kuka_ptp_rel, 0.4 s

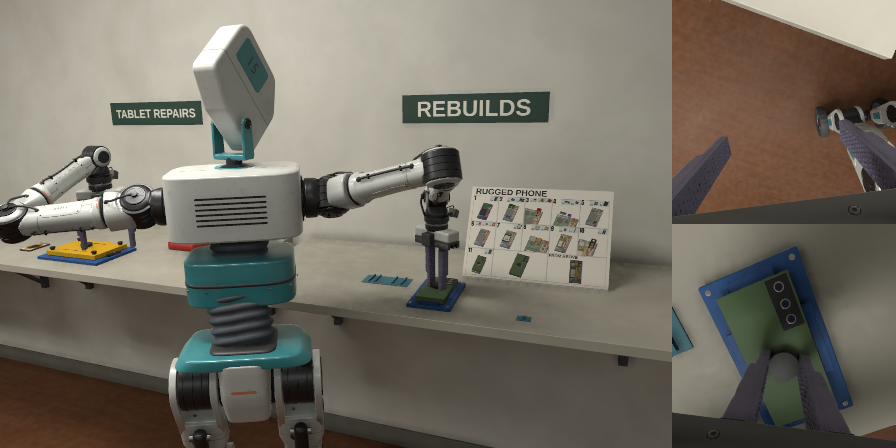R joints 63 132 -87 126 -85 66 51, 149 -536 41, 0 -1 -100, -84 -54 0, 33. L joints 134 98 -107 130 104 -114 35, 268 412 178, 0 0 -100, 0 -100 0, 128. Torso joints 386. Base. Camera -1396 -172 616, 97 -5 -24, -6 -100 -4

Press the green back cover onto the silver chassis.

R: PTP_REL {A1 0.86, A2 2.12, A3 3.51, A4 1.18, A5 2.22, A6 3.68, A7 -0.71}
R: GRIP(47.5)
L: PTP_REL {A1 0.07, A2 0.73, A3 0.14, A4 -0.19, A5 -0.26, A6 -0.31, A7 -0.80}
